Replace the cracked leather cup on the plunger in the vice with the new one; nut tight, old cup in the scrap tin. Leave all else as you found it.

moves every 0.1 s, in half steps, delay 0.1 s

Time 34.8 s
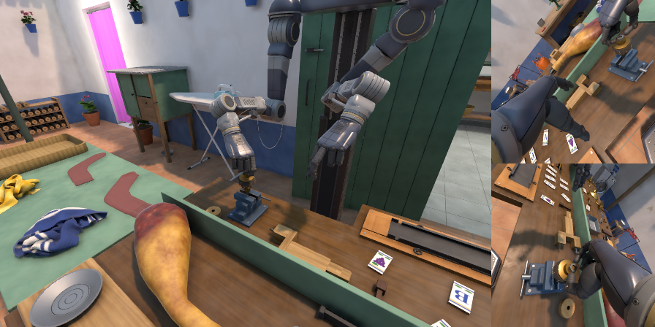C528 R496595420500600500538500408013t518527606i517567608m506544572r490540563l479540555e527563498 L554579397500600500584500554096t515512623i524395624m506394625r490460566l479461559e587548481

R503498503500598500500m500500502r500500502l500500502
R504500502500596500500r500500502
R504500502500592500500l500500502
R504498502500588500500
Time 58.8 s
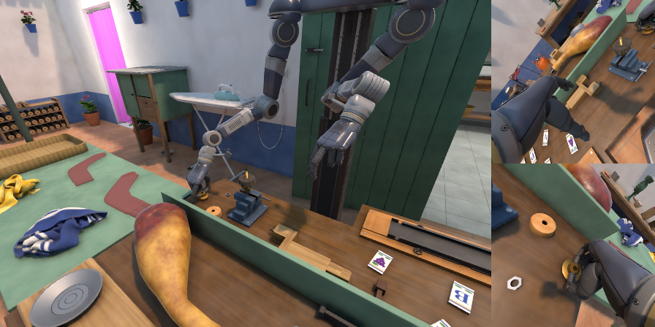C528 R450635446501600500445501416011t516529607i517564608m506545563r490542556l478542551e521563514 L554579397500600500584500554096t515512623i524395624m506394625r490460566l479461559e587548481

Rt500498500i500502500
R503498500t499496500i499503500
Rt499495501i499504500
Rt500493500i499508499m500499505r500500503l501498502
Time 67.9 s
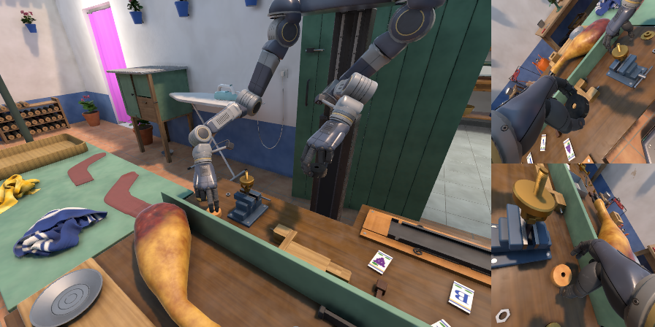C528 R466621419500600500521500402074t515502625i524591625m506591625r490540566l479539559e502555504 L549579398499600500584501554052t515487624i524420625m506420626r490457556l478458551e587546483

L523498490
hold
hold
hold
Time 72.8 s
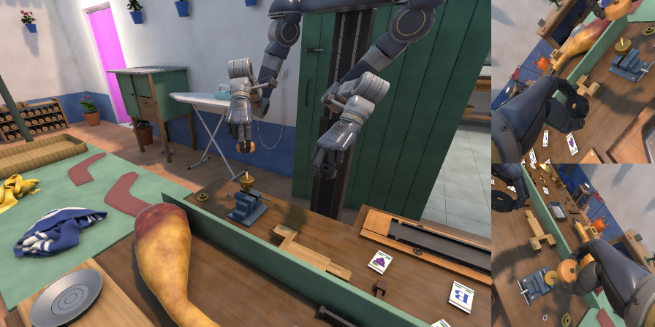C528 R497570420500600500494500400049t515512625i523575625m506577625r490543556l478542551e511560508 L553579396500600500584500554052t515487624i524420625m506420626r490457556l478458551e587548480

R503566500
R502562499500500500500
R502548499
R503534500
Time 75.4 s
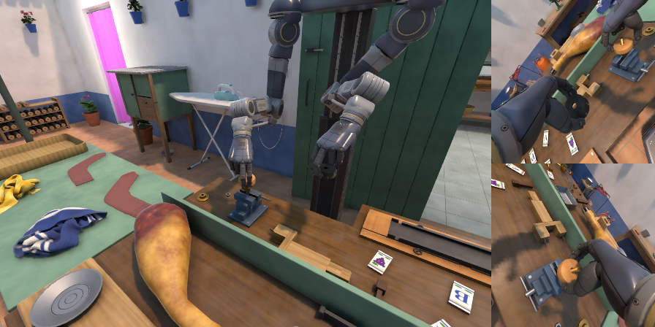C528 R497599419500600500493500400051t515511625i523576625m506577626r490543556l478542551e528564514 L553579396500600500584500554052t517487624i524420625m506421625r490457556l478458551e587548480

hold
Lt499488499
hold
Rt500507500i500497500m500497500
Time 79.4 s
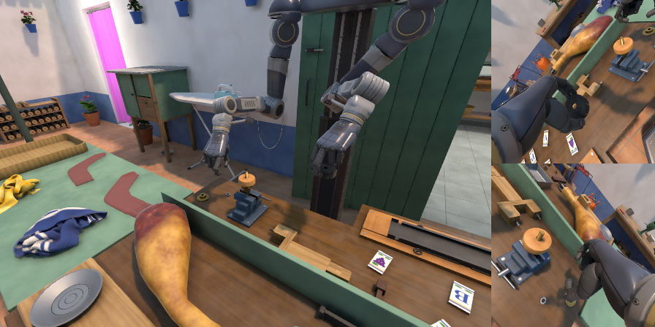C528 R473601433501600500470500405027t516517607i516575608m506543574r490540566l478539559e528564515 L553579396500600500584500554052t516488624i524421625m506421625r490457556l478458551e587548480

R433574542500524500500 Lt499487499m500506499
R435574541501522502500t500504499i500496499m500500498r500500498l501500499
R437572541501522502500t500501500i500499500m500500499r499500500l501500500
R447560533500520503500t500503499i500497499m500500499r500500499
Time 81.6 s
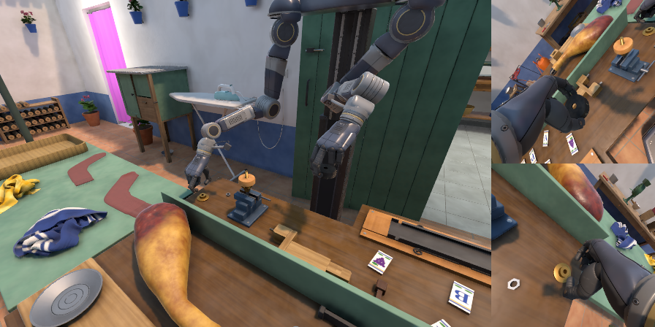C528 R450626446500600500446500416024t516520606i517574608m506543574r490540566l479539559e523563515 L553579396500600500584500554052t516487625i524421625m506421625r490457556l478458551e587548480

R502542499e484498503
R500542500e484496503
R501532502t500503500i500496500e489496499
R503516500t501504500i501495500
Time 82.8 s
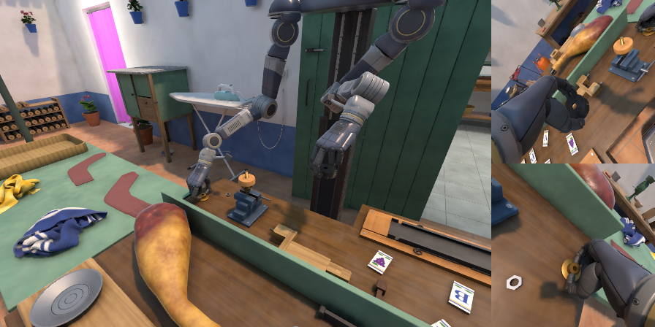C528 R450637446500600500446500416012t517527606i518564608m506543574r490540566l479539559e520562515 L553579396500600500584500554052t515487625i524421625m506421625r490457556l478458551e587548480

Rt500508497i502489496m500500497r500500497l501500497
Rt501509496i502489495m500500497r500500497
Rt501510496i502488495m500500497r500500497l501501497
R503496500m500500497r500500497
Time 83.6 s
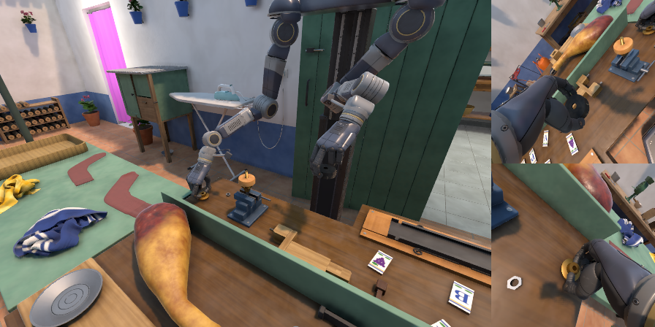C528 R450634446500600500446500416010t518528607i518564609m506543567r490540560l479540554e521563515 L553579396500600500584500554052t515487625i524421625m506421625r490457556l478458551e587548480

R552436490
R566430485502498499500
R572428485m500501498r500501499l500501499
R573426484500498500500
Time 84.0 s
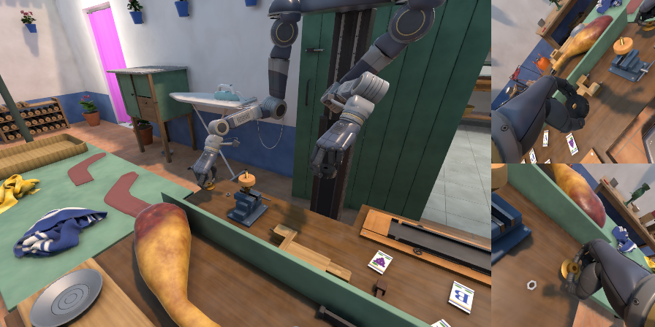C528 R460620444500600500447500415010t518528607i517563609m506543565r490541557l478541552e532564516 L553579396500600500584500554052t515487625i524421625m506421625r490457556l478458551e587548480

R575426483500498500500
R575426483500496500500t499510495m500501499r499501499 Lt499487499
R573426484
R572428483
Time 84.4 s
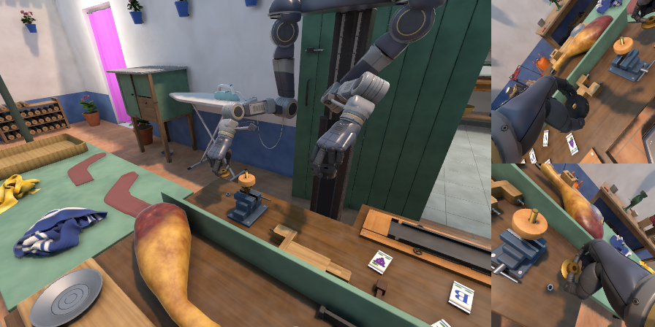C528 R476604441500600500448499414011t518528607i517563609m506545563r490542556l478542551e545565515 L553579396500600500584500554052t515487625i524421625m506421625r490457556l478458551e587548480

R567436471502498499500
R560450456502496499500
R546468437
R535486425500498500500
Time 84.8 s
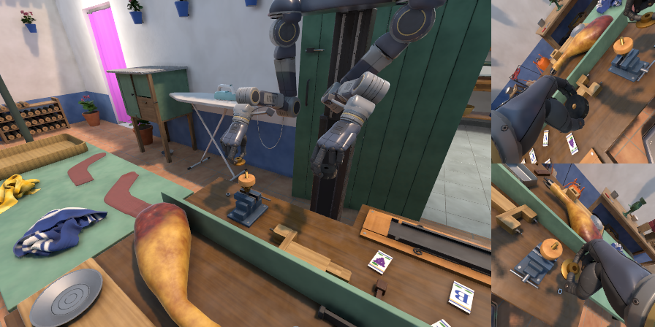C528 R491591435500600500450500414011t518528607i517564609m506545562r490542556l478542551e545564517 L554579396500600500584500554052t514487625i524421625m506420625r490457556l478458551e587548480

R523494435 Lt501487499
R516496457e440496489
R510498481e468496496
hold
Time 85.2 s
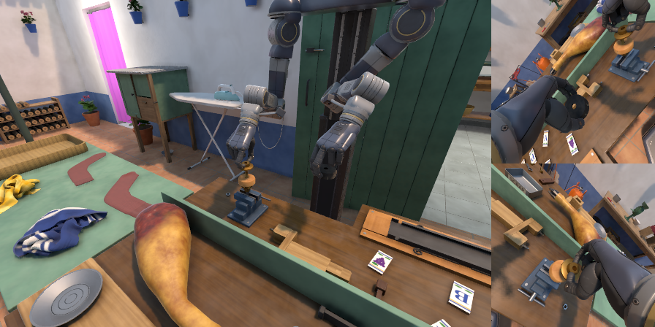C528 R496589421500600501451500413011t518528607i517564609m506545562r490542556l478542551e529564514 L553579396500600500584500554052t514487625i524421625m506420625r490457556l478458551e587548480

hold
hold
R500508500499498498500
R500518500 Lt502487498
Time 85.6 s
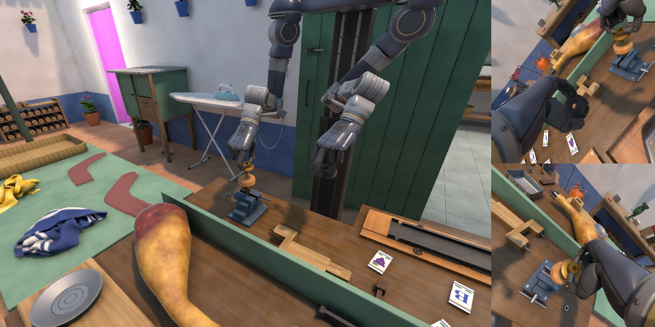C528 R496589420500600500450500413011t518528607i517564609m506545562r490542556l478542551e528564514 L554579396500600500584500554052t514487625i524421625m506420625r490457556l478458551e587548480

R500520500
R501516502
R501516502498500501500
R501520502
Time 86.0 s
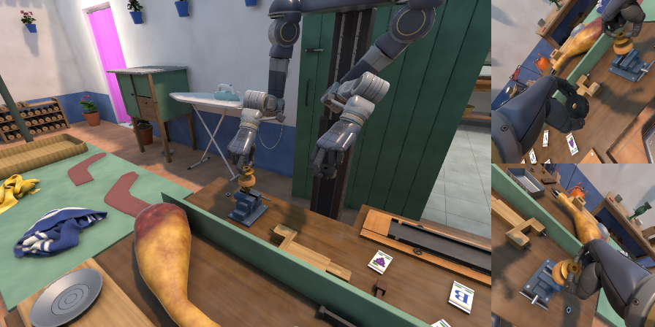C528 R496593420501600500451500413011t518528607i517564609m506545562r490542556l478542551e530564515 L553579396500600500584500554052t515487624i524421625m506420625r490457556l478458551e587548480

R503520500
R503518500
R501510502
hold
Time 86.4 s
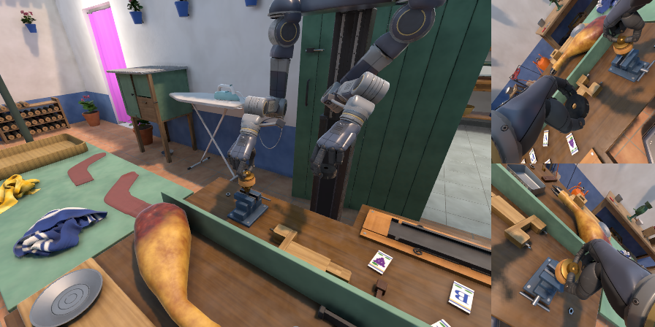C528 R496598420500600499451500413011t518528607i517564609m506545562r490542556l478542551e533564515 L553579396500600500584500554052t516487624i524421625m506420625r490457556l478458551e587548480

hold
Rt499508497i502490495r500501500
Rt500503499i501496499
Rt500499500i500501500r500499500
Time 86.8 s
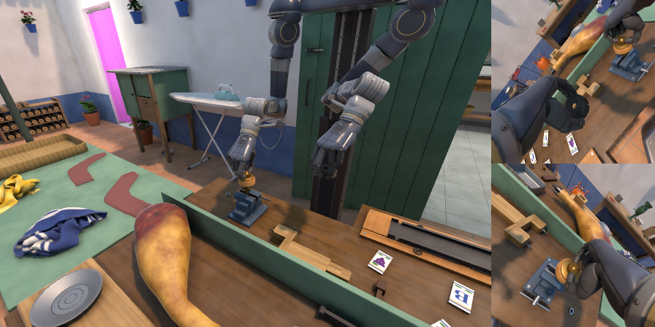C528 R496598420500600499451500413011t517528607i518564609m506545562r490543556l478542551e533565515 L553579396500600500584500554052t516487624i524421625m506420625r490457556l478458551e587548480

R503500500t500497500i500502500r500499500
Rt500496501i500503500
R501498502t499495501i499504499
R503490503t499493501i499509499m500499505r500500503l500499501
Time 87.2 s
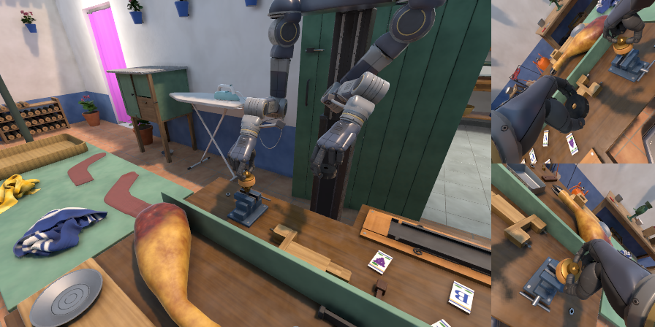C528 R496598420500600499451500413016t518525608i518566609m506545562r490542556l478542551e533564515 L553579396500600500584500554052t516487624i524421625m506420625r490457556l478458551e587548480

R503480503t500501499i500502499m500498507r500499504l501498505
R500466506t500503498m500499508r500499507l500499504
R493454514500498500500m500500506l500499502
R482450528m500500504r500500504l500500502
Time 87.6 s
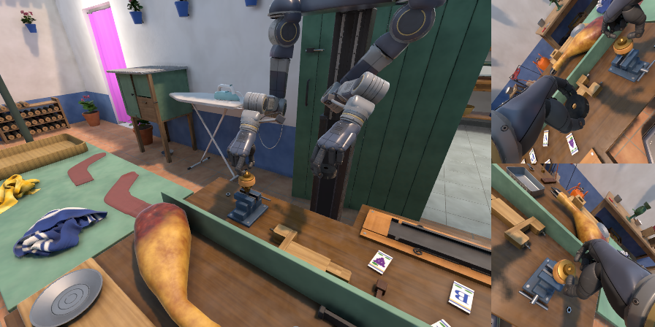C528 R496593421500600499452499413018t517524607i517570608m506543570r490540562l478540555e532564515 L553579396500600500584500554052t516487624i524421625m506420625r490457556l478458551e587548480

R471460543501498502500m500500503
R467502550r500500502
R467546550500496500500l500500502 Lt500488499i499506500m501506499
R468576549
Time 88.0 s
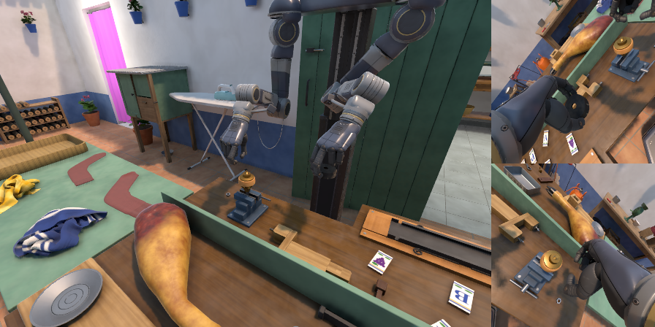C528 R489589430500600499453499412017t517525606i517569608m506544574r490540565l478540557e536565516 L553579396500600500584500554052t516487624i524421625m506420625r490457556l478458551e587548480

R470588547500498500500
R471594546500496500500l501500501
R468594546501496502500
R468590546
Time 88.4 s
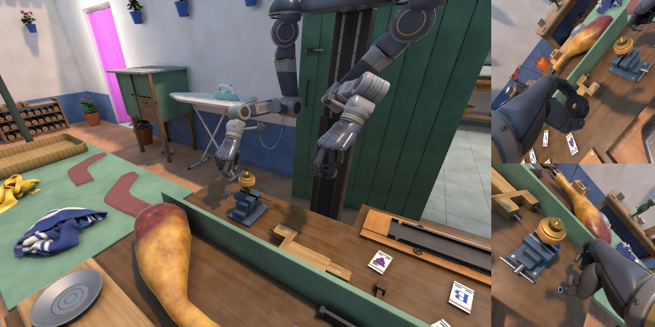C528 R482609440501600499456500410017t517524606i517569608m506544574r490540566l478540559e548564515 L553579396500600500584500554052t515487624i524421626m507420625r490457556l478458551e587548480

R471584543500498500500l500499501
R481564533
R487540522
R495518512501498502500
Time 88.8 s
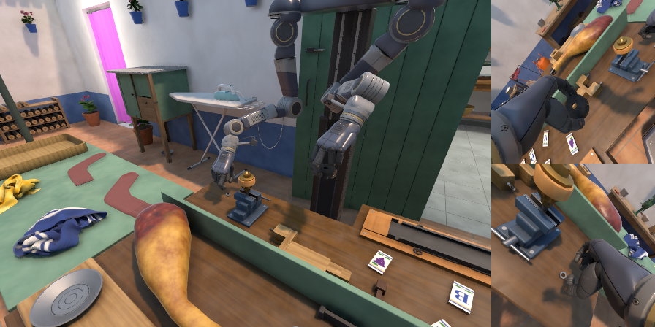C528 R476626448501600499457500410017t517524606i517569608m506544574r490540566l478539560e548564514 L553579396500600500584500554052t515487624i524421626m507420625r490457556l478458551e587548480

R500504503
hold
hold
hold
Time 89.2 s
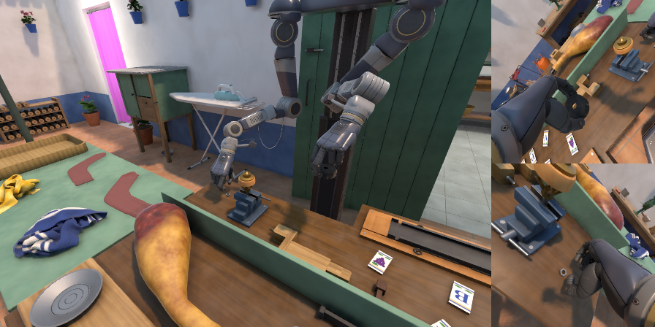C528 R475627449500600500457500410017t517524606i517569608m506544574r490540566l478539560e548564514 L553579396500600500584500554052t515487624i524421626m507420625r490457556l478458551e587548480

R504506502
R504514502
R504530502498502501500
R504542502
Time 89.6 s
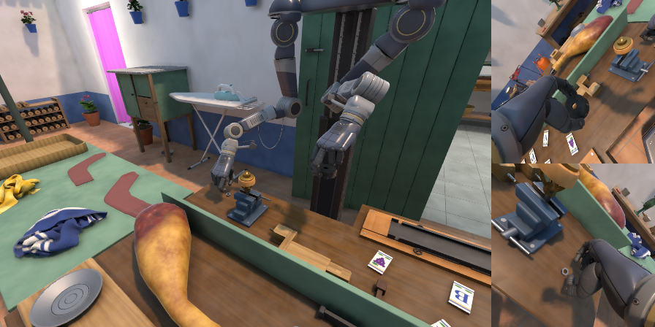C528 R475630449500600500457500410017t517524606i517569608m506544574r490540566l478539560e548564514 L553579396500600500584500554052t515487624i524421626m507420625r490457556l478458551e587548480

R504542502
R503532500t500504500i500495500
R503516500
Rt501504500i501495500
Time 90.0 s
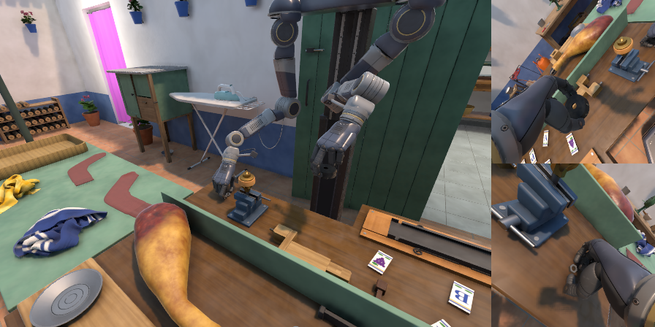C528 R476638449500600499457499410014t517526606i517567608m506544574r490540566l478539560e546564515 L553579396500600500584500554052t515487624i524421626m507420625r490457556l478458551e587548480

R501500502i501495500
Rt500502500i500495500
Rt500502500i500495500 Lt502487499m499506499
R503500500500498500500t500503500i500495500
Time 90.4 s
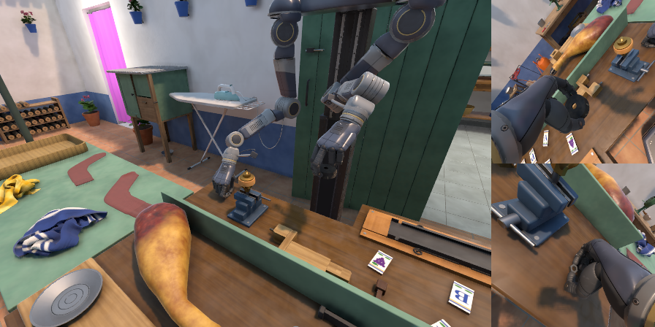C528 R476638449500600499457499410007t517530606i518561608m506544574r490540566l478539560e546564515 L553579396500600500584500554052t515487624i524421626m507420625r490457556l478458551e587548480

Rt500499500i500499500
Rt500502499i500498499m500500499r500500499l501501499
Rt501504498i501496498m500500497r500500497l501500497
Rl501500497
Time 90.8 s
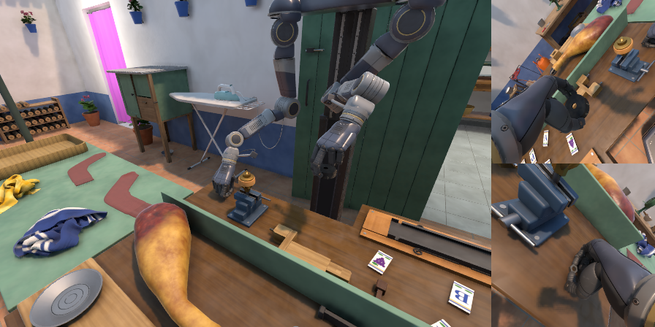C528 R476638449500600499457499410006t517531606i518559608m506543573r490540565l479539559e546564515 L553579396500600500584500554052t516487624i524421626m506420625r490457556l478458551e587548480

R503496500t500504498i501495498m500500497r500500497l501500497
R503484500m500500497r500500497l501500497 Lt500488499
R502468499m500500497r500500497
R502454490500494500500i501494497m500500497r500500497l500500498
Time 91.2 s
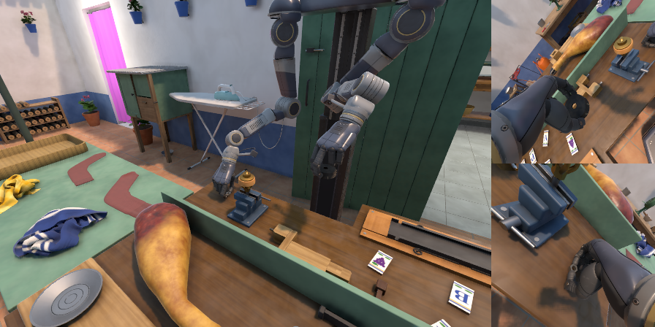C528 R476636449500600499457499410005t518532606i518560608m506544569r490540561l479539555e546564515 L553579396500600500584500554052t516487624i524421626m506420625r490457556l478458551e587548480

R504440478501486502500
R509428461500478500500m500500497r500501497l500501498
R509418450500470500500
R511414443500468500500m500500497l500501498
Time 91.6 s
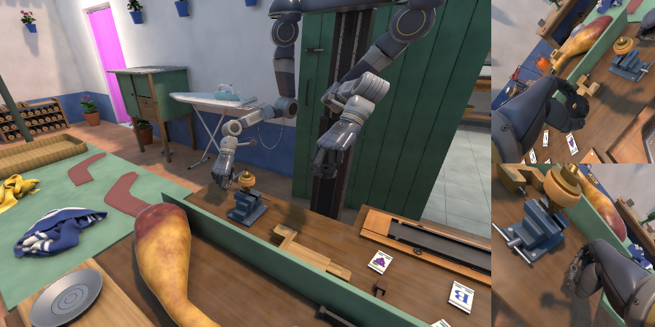C528 R477622442500600499469499405005t518532606i518560608m506544566r490541558l479540553e544564515 L553579396500600500584500554052t516487624i524421626m506420625r490457556l478458551e587548480

R511414440500466500500e419498507
R511412443500466500500m500501498r499501499l500501499
R511414446500468500500 Lt499488498
R520418446499466498500
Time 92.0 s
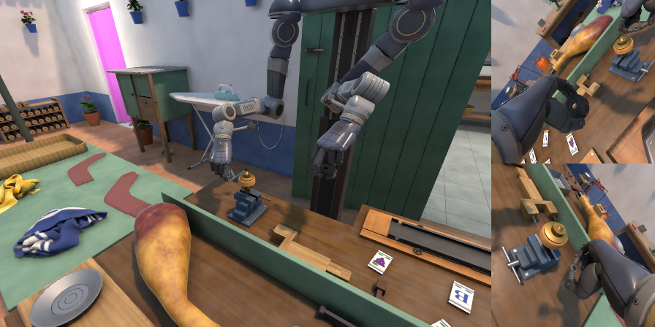C528 R479603429499600500495500400005t518532606i518560608m506544563r490541557l478541551e528564516 L553579396500600500584500554052t516487624i524421626m506420625r490457556l478458551e587548480

R530428453499466498500r500502499l500501500
R553450467499468498500
R572472483500470500500
R566486493500478500500
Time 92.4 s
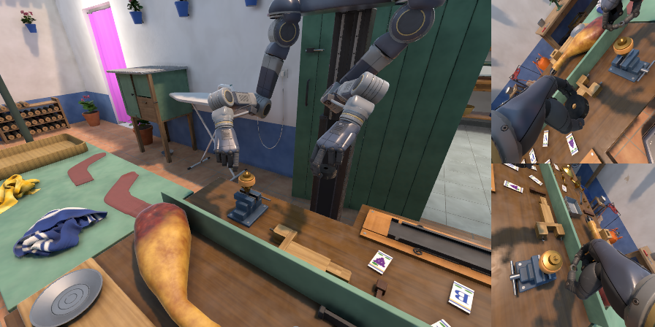C528 R488590420500600500520500402005t518532606i518560608m506545563r490543556l478542551e513560512 L553579396500600500584500554052t514487624i524421626m506420625r490457556l478458551e587548480

R547494499500478500500
R524498500500446500500
R508502501500410500500
R500500497500394500500
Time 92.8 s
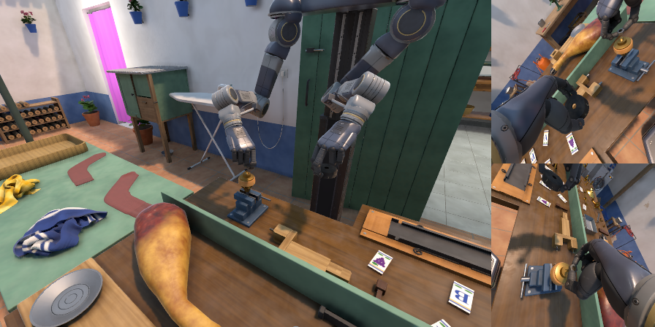C528 R497589420499600500551500414005t518532606i518560608m506545563r490543556l478542551e510559510 L554579396500600500584500554052t514487624i524421626m506420625r490457556l478458551e587548480

R500498497500390500500 Lt501488499
R504498499500390500500
R506498500500392500500e444428414
R506496500500392500500
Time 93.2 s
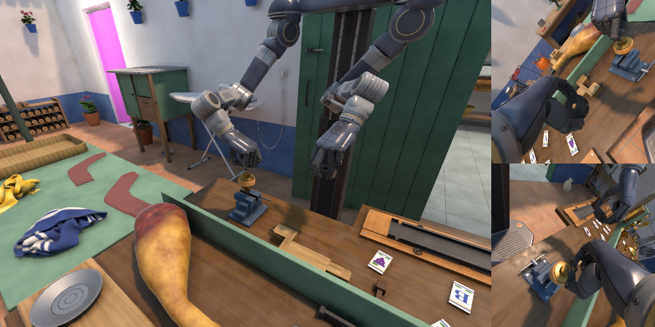C528 R497589420499600500598501481005t518532606i518560608m506545563r490543556l478542551e492547496 L553579396500600500584500554052t515487624i524421626m506420625r490457556l478458551e587548480

R504496502500400500500
R506498500500438500500
R503498500500478500500
hold
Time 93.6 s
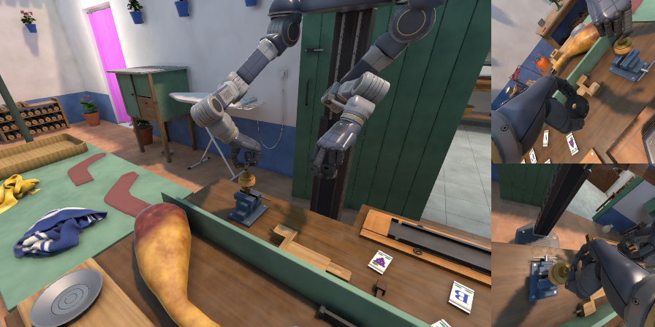C528 R497589419500600500592500539005t518532606i518560608m506545563r490543556l478542551e488535480 L553579396500600500584500554052t515487624i524421626m506420625r490457556l478458551e587548481

hold
hold
hold
hold
hold
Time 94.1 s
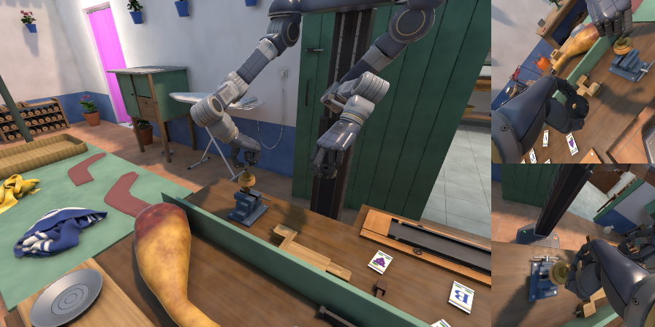C528 R497589420500600500592500539005t518532606i518560608m506545563r490543556l478542551e488534479 L553579396500600500584500554052t515487624i524421626m506420625r490457556l478458551e587548481

R501508502
R501516502 Lt502488499
R501520502
R501520502
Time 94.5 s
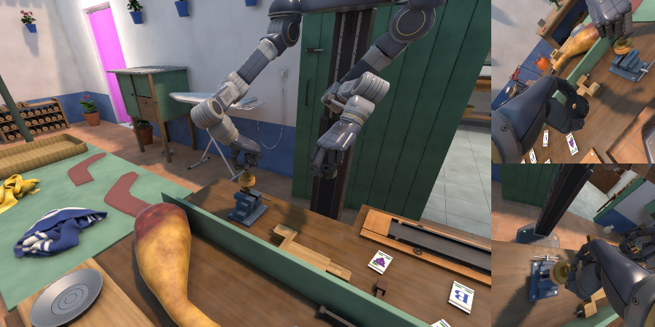C528 R497591420500600500592500539005t518532606i518560608m506545563r490543556l478542551e488535479 L553579396500600500584500554052t515487624i524421626m506420625r490457556l478458551e587548480

R501516502
R503510500
R503504500500504500500
R503502500500510500500
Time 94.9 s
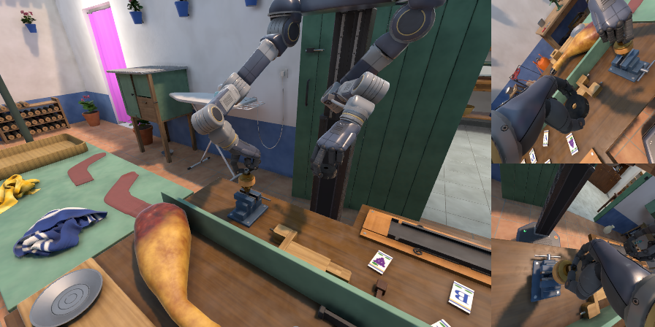C528 R497594420500600500592500539005t518532606i518560608m506545563r490543556l478542551e489535479 L553579396500600500584500554052t516487624i524421626m506420625r490457556l478458551e587548480

R501502502500518500500
R500502500500524500500
R500502500500526500500
R500502500500526500500
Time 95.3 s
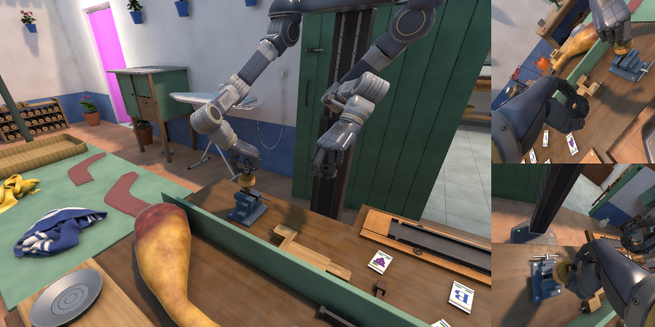C528 R497595420500600500596500528005t518532606i518560608m506545563r490543556l478542551e489537481 L553579396500600500584500554052t516487624i524421626m506420625r490457556l478458551e587548480

R500502500500520500500
R500502500500514503500
hold
R500502500500502500500
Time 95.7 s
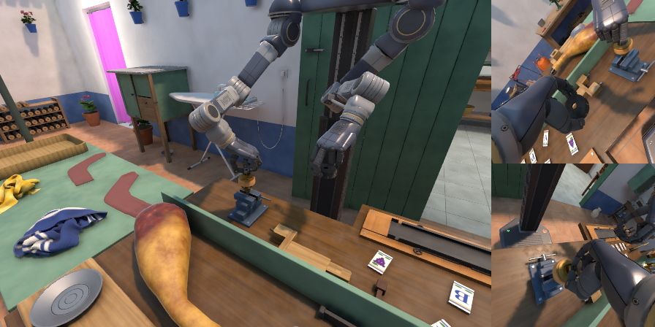C528 R497595420500600500599500513005t518532606i518560608m506545563r490543556l478542551e489540485 L553579396500600500584500554052t516487624i524421626m506420625r490457556l478458551e587548480

hold
Lt500488499
hold
hold
R500502500500544500500t499505498i501490496m500500501e503522540
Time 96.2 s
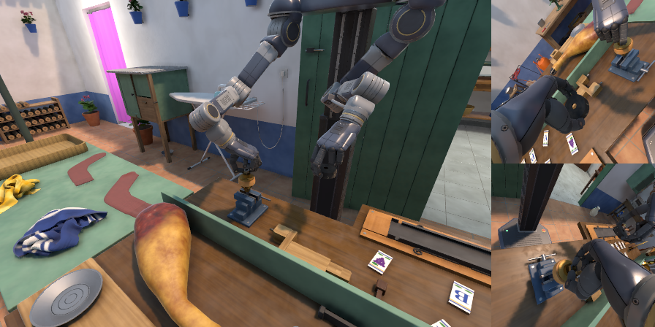C528 R497595420500600500599500512005t518532606i518560608m506545563r490543556l478542551e489540485 L553579396500600500584500554052t515487624i524421626m506420625r490457556l478458551e587548480

R498502501500588500500t499508497i502488494
R498502501500602500500
R497502503500604500500t500508496m500500499
R498502504500604500500
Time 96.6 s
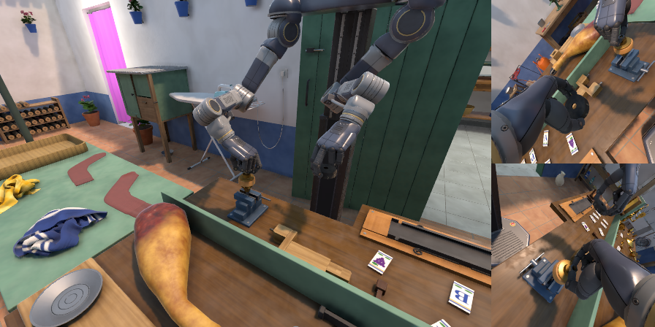C528 R496595419500600500589500453005t517532606i518560608m506545563r490543556l478542551e494548498 L553579396500600500584500554052t515487624i524421626m506420625r490457556l478458551e587548480

R498502504500604500500
R498502504501604502500
R501502504501604502500
R501502504500604500500
